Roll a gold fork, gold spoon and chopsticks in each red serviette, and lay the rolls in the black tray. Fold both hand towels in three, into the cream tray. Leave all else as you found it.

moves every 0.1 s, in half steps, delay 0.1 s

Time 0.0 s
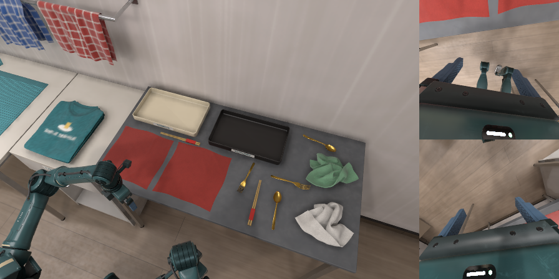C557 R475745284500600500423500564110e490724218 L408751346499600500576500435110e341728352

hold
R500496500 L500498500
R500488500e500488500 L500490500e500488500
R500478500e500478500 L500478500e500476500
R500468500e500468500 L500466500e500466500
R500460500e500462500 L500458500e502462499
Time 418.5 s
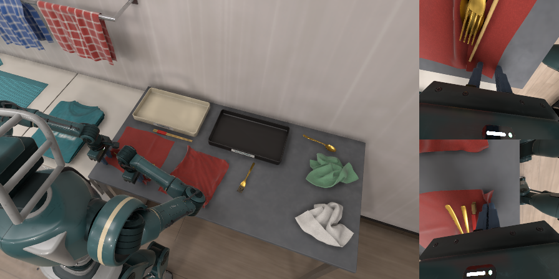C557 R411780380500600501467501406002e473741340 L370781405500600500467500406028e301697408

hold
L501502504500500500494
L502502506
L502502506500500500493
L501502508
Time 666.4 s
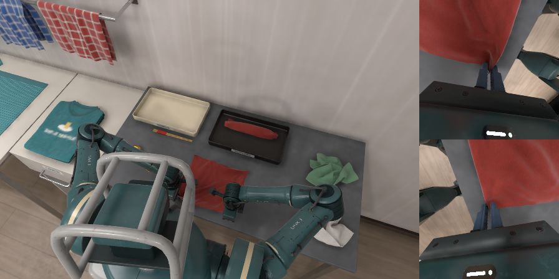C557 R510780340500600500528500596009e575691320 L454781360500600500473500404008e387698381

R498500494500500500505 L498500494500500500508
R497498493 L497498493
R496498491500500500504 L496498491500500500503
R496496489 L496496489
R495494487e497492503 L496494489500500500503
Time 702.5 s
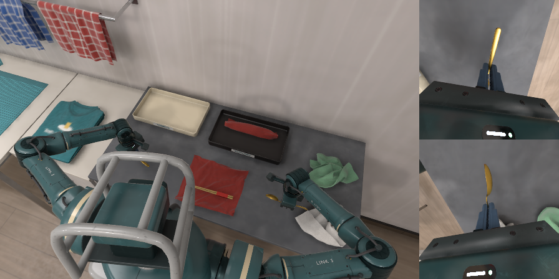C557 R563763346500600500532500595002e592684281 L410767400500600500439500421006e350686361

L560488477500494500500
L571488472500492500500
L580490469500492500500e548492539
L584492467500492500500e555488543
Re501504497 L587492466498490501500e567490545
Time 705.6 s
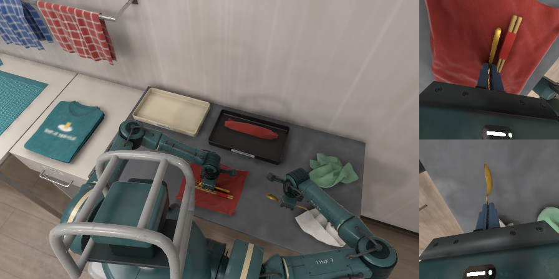C557 R563763346500600500532500595002e592684281 L492780370500600500470500405006e423697383

L501500502500498500503
L501500502500500500497
hold
L501498502
L501492502
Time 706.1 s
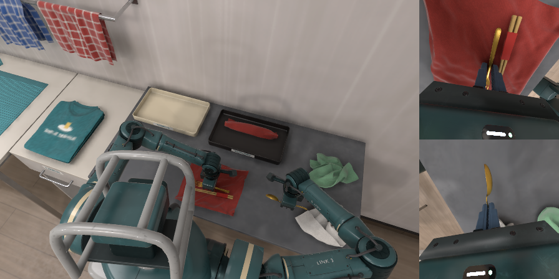C557 R563763346500600500533500595002e592684281 L492780370500600500470500405012e423697383

L500484500
L499476498
L499470498
L500470500
L500474500
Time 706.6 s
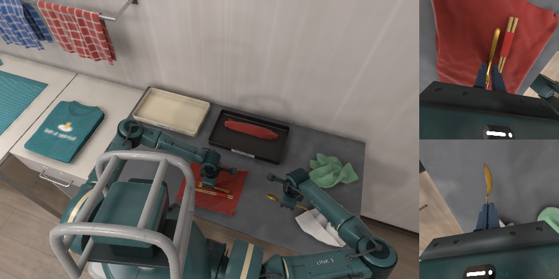C557 R563763346500600500533500595002e592684281 L492775370500600500470500405012e422694383

L500486500
hold
L500500500
hold
R498500501 L496500500500500500503
R483500507496500501500 L479498495500498500500
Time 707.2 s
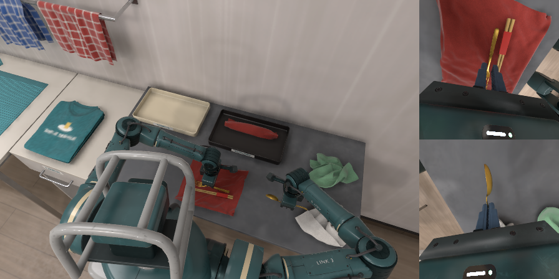C557 R563763346500600500533500595002e592684281 L492772370500600500470500405012e421693383

R468500511494500502500 L460498492500498500504e468488506
R458500514493500503500 L444498490e454482508
R453502516491498504500 L433496488500498500503e446486506
R450502520489498504500 L428496485e435492504
R445502519489500504500 L425494484500498500503e434494500
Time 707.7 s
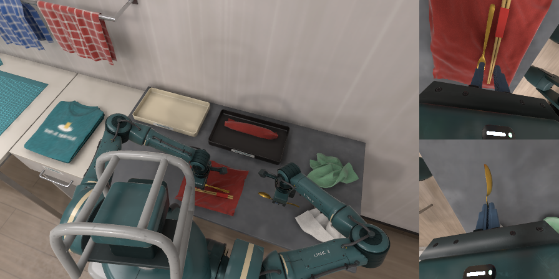C557 R554764349498600494532506595002e590684290 L480771368500600500471500404022e411690385

R443500520489500504500 L425496484e435490498
R442502521489500504500 L430496485
R442502523489500504500 L439496487
R442502521489498504500 L446496489499498503503
R442502523489498504500 L460498492
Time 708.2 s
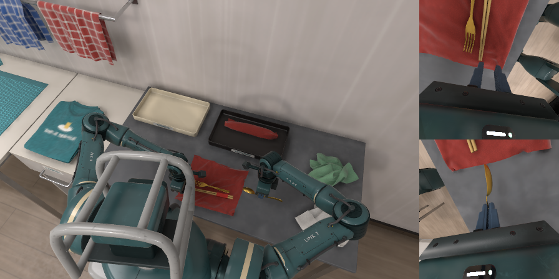C557 R537764355494598482531519593002e582685310 L460770363501600500472501404028e391687383

R444504522489500504500 L474500495
R443506520487500505500 L488500498
R441504519487500505500 L497500499
R439506520485500506500e454508552
R437510520485500506500
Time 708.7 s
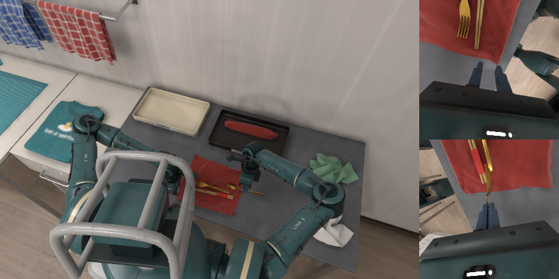C557 R520765361490595469529532590002e570689325 L455769362500600500473500404028e388687383

R435512521485500506500
R435512519483500507500
R436512519483502507500
R440512517485502506500
R444512516488500507500
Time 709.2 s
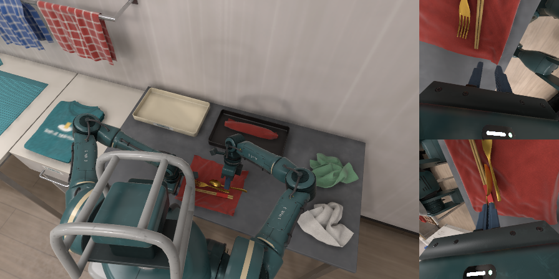C557 R504768365485589456528546584002e558694335 L455769362500600500473500404028e388687383

R450510515488500507500
R459508512489500504500
R467506509493500503500
R481504505496500501500
hold
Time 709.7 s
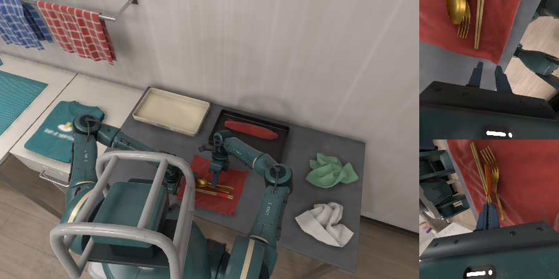C557 R491771369481582446525557578002e544701341 L455770362500600500473500404028e388687383

hold
hold
R500506500
R499514498
R499518496
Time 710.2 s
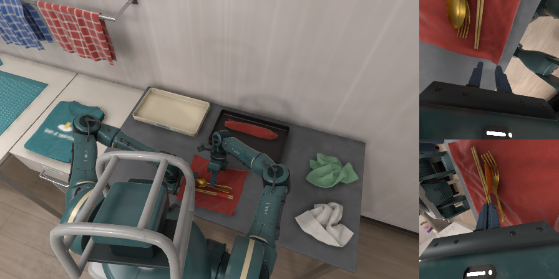C557 R491771369481582446525557578002e543701341 L455770362500600500473500404028e388687383

R499518496
R499516498
R499512498
hold
R500504500499500498515
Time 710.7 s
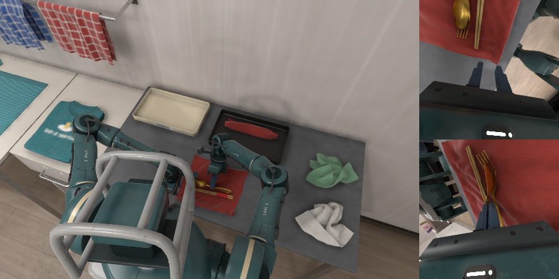C557 R490776368481582446525558578002e543704341 L455769362500600500473500404028e388687383

R500502500499500498506
hold
hold
R501498502500500500505
hold
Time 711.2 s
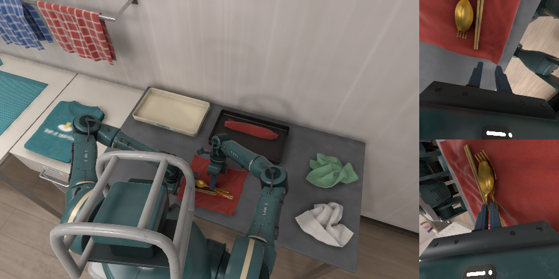C557 R490776368481582446525558578006e542704341 L455770362500600500473500404028e388687383

R500500500
hold
R500500500500500500503
R500500500
hold
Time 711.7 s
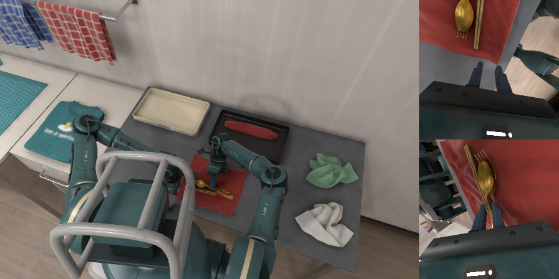C557 R490776368481582445525558578014e542704341 L455769362500600500473500404028e388687383

R501494502
R503488507500500500503
R504482511
R505478513
R505478513
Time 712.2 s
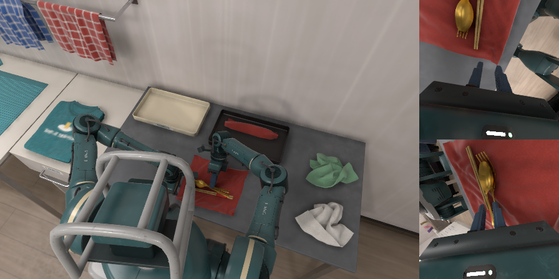C557 R491773370481582445525558578017e542703341 L455770362500600500473500404028e388687383

R503480512
R501488508
hold
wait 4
R499502498
hold
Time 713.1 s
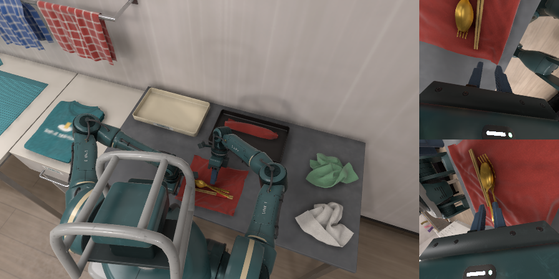C557 R492769372481582445525558578017e541701342 L455770362500600500473500404028e388687383

hold
hold
R511498489507500497503 L503502497
R522494480515500494504 L506504493
R530492473519500495500 L507504491
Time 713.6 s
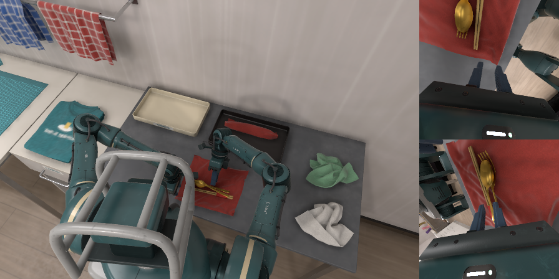C557 R494769370483585450526553581021e547699340 L455770361500600500473500404028e389688383

R531492470521500494500 L507504491
R531492469522500491500e559460468 L509506490
R530492467522500491503 L511506489
R527494466522500491500 L511506489
R521498466522500491500 L510506492
